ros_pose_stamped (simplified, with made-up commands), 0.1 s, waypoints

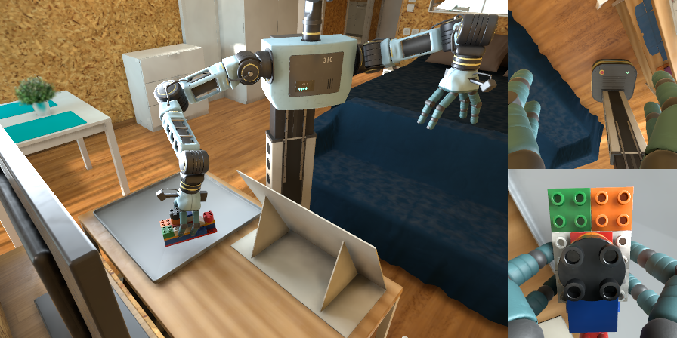R 385 -515 78, 3 -25 -97, -99 -14 1, 57, tips 18 -37 125, 19 36 125, -19 37 125, -19 -37 125. L 507 214 394, 0 0 -100, 0 -100 0, 112, tips 19 66 131, 19 -66 131, -19 -66 131, -19 66 131. Base. Camera 1164 -471 733, -83 19 -52, 23 97 -2
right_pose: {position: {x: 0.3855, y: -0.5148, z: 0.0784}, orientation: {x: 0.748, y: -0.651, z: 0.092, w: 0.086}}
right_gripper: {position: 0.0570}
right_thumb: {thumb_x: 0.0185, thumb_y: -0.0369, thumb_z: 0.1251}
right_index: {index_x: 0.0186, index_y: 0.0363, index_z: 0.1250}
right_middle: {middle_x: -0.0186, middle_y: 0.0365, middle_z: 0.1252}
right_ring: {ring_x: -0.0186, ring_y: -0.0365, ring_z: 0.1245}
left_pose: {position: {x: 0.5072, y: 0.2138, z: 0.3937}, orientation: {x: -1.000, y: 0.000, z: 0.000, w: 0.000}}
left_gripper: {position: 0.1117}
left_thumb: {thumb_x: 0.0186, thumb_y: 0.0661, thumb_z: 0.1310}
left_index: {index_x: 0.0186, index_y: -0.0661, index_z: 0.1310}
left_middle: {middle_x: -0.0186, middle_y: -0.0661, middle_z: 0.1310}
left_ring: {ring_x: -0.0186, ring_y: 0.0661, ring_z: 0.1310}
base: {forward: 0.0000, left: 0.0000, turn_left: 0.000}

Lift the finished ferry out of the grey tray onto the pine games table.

right_pose: {position: {x: 0.4749, y: -0.4849, z: 0.0784}, orientation: {x: 0.763, y: -0.633, z: 0.099, w: 0.084}}
right_gripper: {position: 0.0422}
right_thumb: {thumb_x: 0.0185, thumb_y: -0.0171, thumb_z: 0.1209}
right_index: {index_x: 0.0186, index_y: 0.0044, index_z: 0.1151}
right_middle: {middle_x: -0.0186, middle_y: 0.0046, middle_z: 0.1153}
right_ring: {ring_x: -0.0186, ring_y: -0.0049, ring_z: 0.1145}
left_pose: {position: {x: 0.5091, y: 0.2134, z: 0.3917}, orientation: {x: -1.000, y: 0.000, z: 0.001, w: 0.000}}
base: {forward: 0.0004, left: 0.0002, turn_left: 0.001}
